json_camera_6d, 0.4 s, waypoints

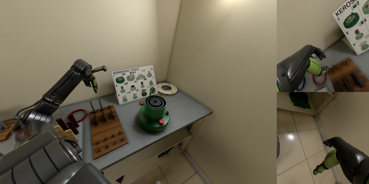R 384 818 448, 11 91 40, 49 -40 77, 96, tips 15 -12 123, 21 106 124, 4 106 125, -13 107 122, -28 104 102. L -299 -16 646, 1 82 57, 42 52 -75, 30, tips 15 -24 124, 24 -70 125, 7 -70 125, -10 -40 66, -21 -39 60. Base. Head 34 35. Camera 1438, 0 -82 -57
{"right": {"position": [0.384, 0.818, 0.448], "rotation": [-0.863, -0.112, 0.492, 0.493, -0.397, 0.774], "gripper": 0.096, "thumb": [0.015, -0.012, 0.123], "index": [0.021, 0.106, 0.124], "middle": [0.004, 0.106, 0.125], "ring": [-0.013, 0.107, 0.122], "little": [-0.028, 0.104, 0.102]}, "left": {"position": [-0.299, -0.016, 0.646], "rotation": [0.909, -0.244, 0.338, 0.417, 0.515, -0.749], "gripper": 0.030, "thumb": [0.015, -0.024, 0.124], "index": [0.024, -0.070, 0.125], "middle": [0.007, -0.070, 0.125], "ring": [-0.010, -0.040, 0.066], "little": [-0.021, -0.039, 0.060]}, "base": [0.000, 0.000, 0.000], "head": [0.593, 0.610]}

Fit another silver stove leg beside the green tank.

{"right": {"position": [0.384, 0.818, 0.448], "rotation": [-0.864, -0.112, 0.492, 0.492, -0.397, 0.775], "gripper": 0.096, "thumb": [0.015, -0.012, 0.123], "index": [0.021, 0.106, 0.124], "middle": [0.004, 0.106, 0.125], "ring": [-0.013, 0.107, 0.122], "little": [-0.028, 0.104, 0.102]}, "left": {"position": [-0.301, 0.024, 0.675], "rotation": [0.909, -0.244, 0.338, 0.417, 0.517, -0.748], "gripper": 0.030, "thumb": [0.015, -0.025, 0.124], "index": [0.024, -0.070, 0.125], "middle": [0.006, -0.070, 0.125], "ring": [-0.010, -0.040, 0.066], "little": [-0.021, -0.039, 0.060]}, "base": [0.000, 0.000, 0.000], "head": [0.593, 0.610]}
